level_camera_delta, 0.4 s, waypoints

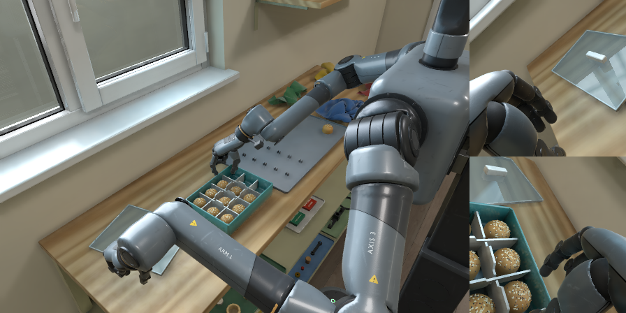R -46 718 908, -5 100 0, -100 -5 -4, 26, tips 17 17 124, 26 75 125, 6 44 72, -13 40 64. L -222 634 446, 0 100 0, 77 0 -64, 29, tips 17 -24 123, 26 -70 125, 6 -70 124, -13 -40 67. Base. Camera 801, -1 59 81, 100 1 0

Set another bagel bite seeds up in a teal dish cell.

R580487618500518498501t500500500i500501500m500500502r500500503 L500499500500500500501t500500500i500500499m500500500r500500500
